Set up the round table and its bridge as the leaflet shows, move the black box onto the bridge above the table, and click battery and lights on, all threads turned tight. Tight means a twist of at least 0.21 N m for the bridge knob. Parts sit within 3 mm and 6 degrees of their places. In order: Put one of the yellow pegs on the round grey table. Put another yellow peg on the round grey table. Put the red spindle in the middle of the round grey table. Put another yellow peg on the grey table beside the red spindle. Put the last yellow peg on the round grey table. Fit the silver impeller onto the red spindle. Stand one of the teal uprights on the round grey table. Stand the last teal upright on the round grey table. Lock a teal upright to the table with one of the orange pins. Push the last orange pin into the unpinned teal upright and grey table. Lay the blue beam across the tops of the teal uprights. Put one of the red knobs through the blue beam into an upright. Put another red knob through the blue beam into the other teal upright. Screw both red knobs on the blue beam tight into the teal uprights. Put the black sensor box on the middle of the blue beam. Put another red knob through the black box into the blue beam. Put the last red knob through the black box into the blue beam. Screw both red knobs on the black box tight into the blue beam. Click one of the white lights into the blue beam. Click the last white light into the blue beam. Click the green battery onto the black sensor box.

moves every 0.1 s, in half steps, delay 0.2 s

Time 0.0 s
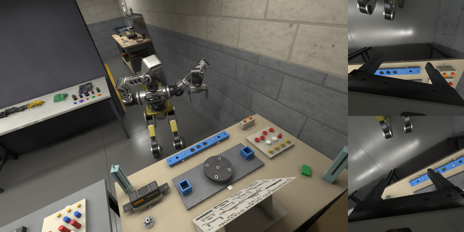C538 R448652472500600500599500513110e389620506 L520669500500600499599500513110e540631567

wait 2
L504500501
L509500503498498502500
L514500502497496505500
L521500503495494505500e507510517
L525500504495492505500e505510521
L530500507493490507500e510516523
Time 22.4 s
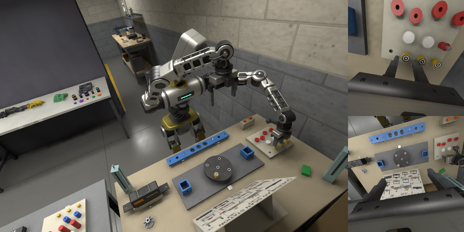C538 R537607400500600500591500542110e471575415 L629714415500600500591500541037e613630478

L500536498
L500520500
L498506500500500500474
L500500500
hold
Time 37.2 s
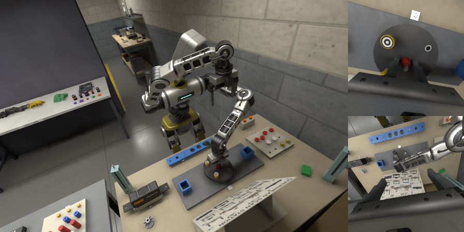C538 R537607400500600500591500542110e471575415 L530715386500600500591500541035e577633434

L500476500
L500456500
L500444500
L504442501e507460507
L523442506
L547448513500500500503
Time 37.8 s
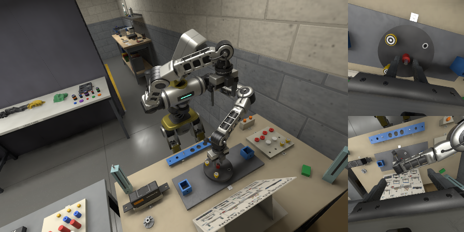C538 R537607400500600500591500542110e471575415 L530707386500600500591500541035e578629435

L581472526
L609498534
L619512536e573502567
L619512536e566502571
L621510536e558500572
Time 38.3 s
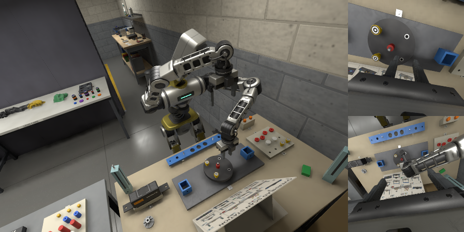C538 R537607400500600500591500542110e471575415 L546698391500600499591500542038e591622445

L621512536
L621512536
L621512538
L621512538e530508564
L621512536e523506555
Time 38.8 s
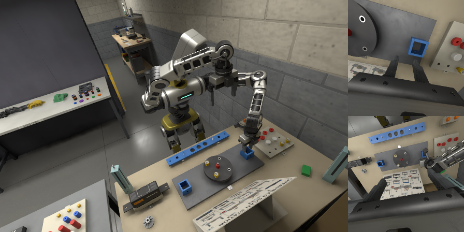C538 R537607400500600500591500542110e471575415 L582701402499600499591501541038e609624468

L621510534
L621512536
L621512536
L619512536
L617514534e504512514
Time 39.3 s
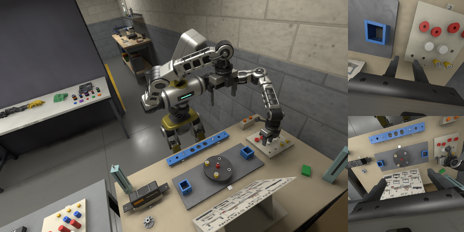C538 R537607400500600500591500542110e471575415 L615704412499600500591501541038e613628482

L606522532e500510502
L568536520
L526548508
L504534499
hold
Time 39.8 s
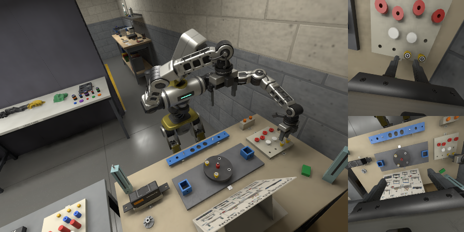C538 R537607400500600500591500542110e471575415 L640710420499600500591501542038e614631483

hold
L498500500
L500504500
L500518500
L500534500
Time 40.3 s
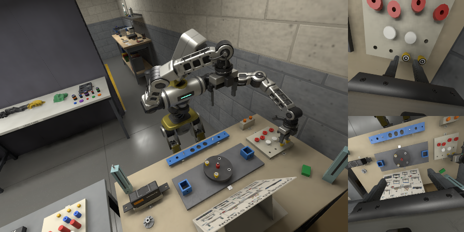C538 R537607400500600500591500542110e471575415 L640714420500600500591500541038e614633482

L498540500
L498534498
L500520498
L500506500500500500474
hold
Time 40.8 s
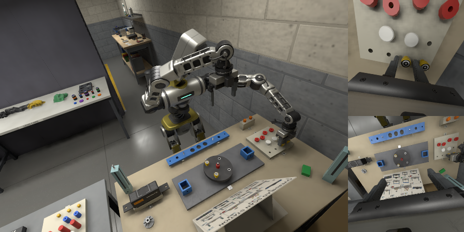C538 R537607400500600500591500542110e471575415 L640722420500600500591500541038e613637480

hold
L502500500
L502496500
L500476500
L496454499
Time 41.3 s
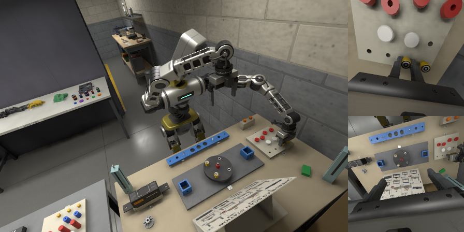C538 R537607400500600500591500542110e471575415 L640723420500600500591500542023e613638480

L476440490
Re498500500 L452440479e501464508
L420456468e499470492
L394476458e494480477
L383488454e490486465
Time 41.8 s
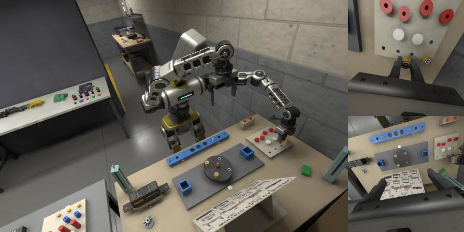C538 R537607400500600500591500543110e471575415 L630709416500600500591500542023e614630482

L383488452e485484458
Re500502500 L383486452
L383488454
L383488452
L381490454
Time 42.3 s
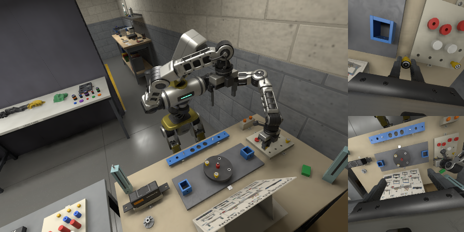C538 R538607400500600500591500542110e471576415 L602706404500600500591500542023e611626473

L383486452
L383486452
L383488452e444490430
L383488454
L385490453
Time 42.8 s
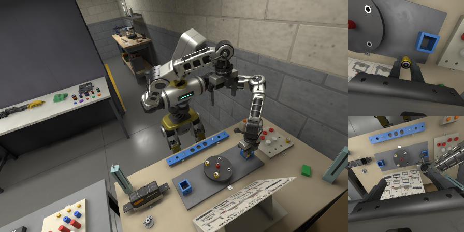C538 R537607400500600500591500542110e471575415 L567702390500600500591500542023e597625451

L394496456
L431520472
L470542489e475522480
L495534497e491510493
Le498500498
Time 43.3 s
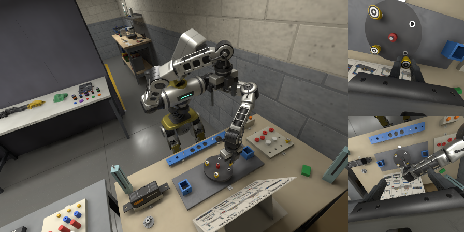C538 R537607400500600500591500542110e471575415 L545704381500600500591500541023e584627438

hold
hold
hold
L500504502
L500508502
L500510500
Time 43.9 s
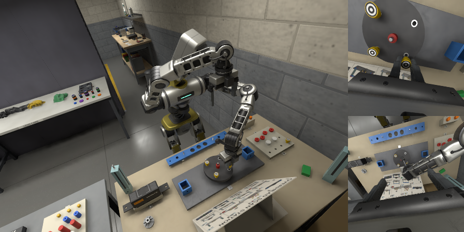C538 R537607400500600500591500543110e471575415 L545707381500600500591500541023e583628437

L502510500
L500510500
L500510500
L500512500
L500512500
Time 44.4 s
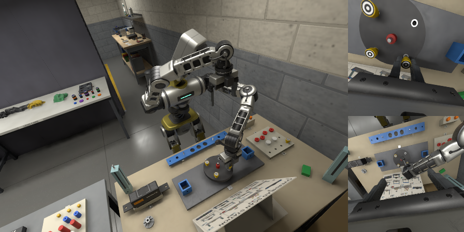C538 R537607400500600500591500542110e471575415 L545709381500600500591500541023e583629437

L500510500
L500510500
L500510500
L500508500
L500506500
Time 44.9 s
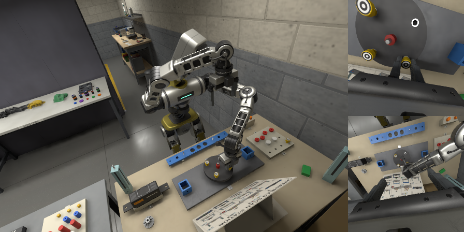C538 R537607400500600500591500542110e471575415 L545713381500600500591500541023e582631437

hold
hold
hold
L500502500500500500514
hold
hold
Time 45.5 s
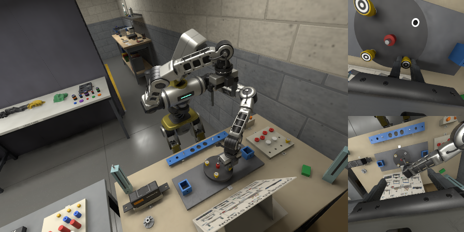C538 R537607400500600500591500543110e471575415 L545713381500600500591500541025e582632437

hold
L500488500
L500466500
L507442503
L515430506
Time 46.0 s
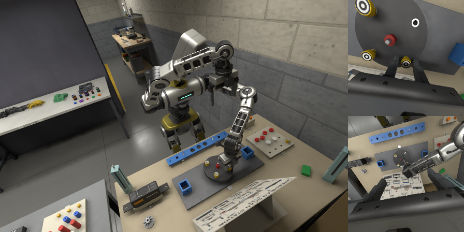C538 R537607400500600500591500542110e471575415 L545712381500600500591500541037e582631437

L543444517
L585478535e556480548
L613502547e569488566
L621510550e568500572
L619508548e560502574
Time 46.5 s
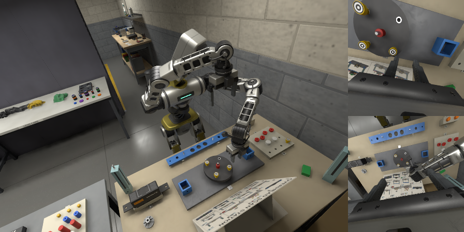C538 R537607400500600500591500543110e471575415 L561700388500600500591500542037e595623448

L619510550e552504573
L619508550e546506576
L621510550e537506569
L621510548
L619508548
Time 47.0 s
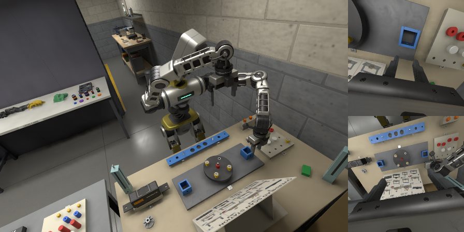C538 R537607400500600500591500542110e471575415 L591702400499600500591501541037e607624464

L619508550
L619508550
L619508548e510508537
L619508548e506506527
L619510548e504510514
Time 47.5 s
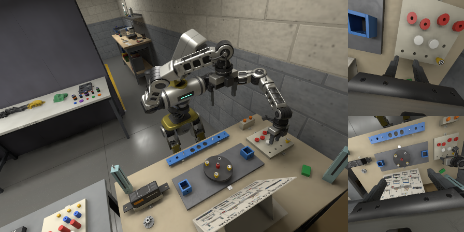C538 R537607400500600500591500543110e471575415 L623705413499600500591501541037e613628481

L617514548
L591526536
L546546519
L513544504
L502524500
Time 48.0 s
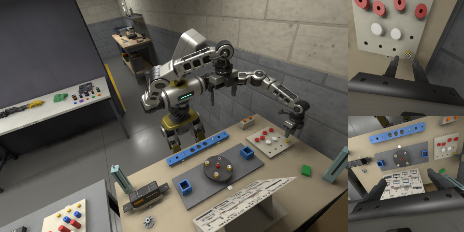C538 R538607400500600500591500542110e470575415 L651710425499600500591501542037e614632483

hold
hold
hold
L500518498
L500536498
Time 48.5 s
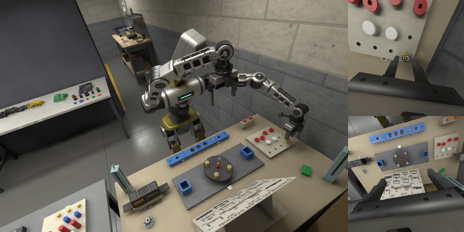C538 R537607400500600500591500542110e471575415 L651714425500600500591500541037e613635482

L498542498
L500534498
L500520500
L500506500500500498474
L500500500
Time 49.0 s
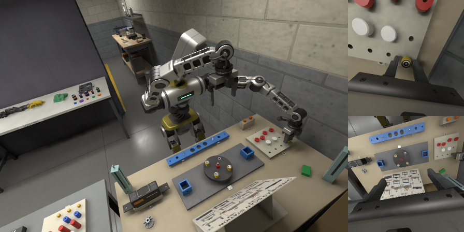C538 R537607400500600500591500542110e471575415 L651723425500600500591500541037e612640479

hold
hold
R498504498500500500494 L500496500
R480520487 L500476500
R457538472500500500489 L496454499
R435558458 L475440494e508460525
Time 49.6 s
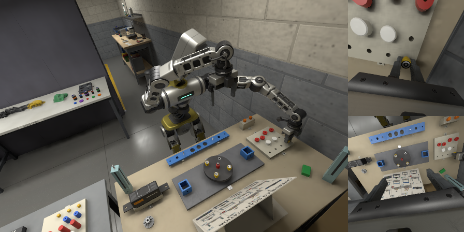C538 R537608400500600500590500543104e470575415 L651722425501600500591499541023e613640479

R423570449500500500490e414504457 L448440490e509456529
R419576446e413512461 L414456483e507466529
R419576446500500500493e417518462 L387478479e503476520
R418578444e421524464 L375488475e501482506
R418576444500500500495e424528469 L372488474e499486492
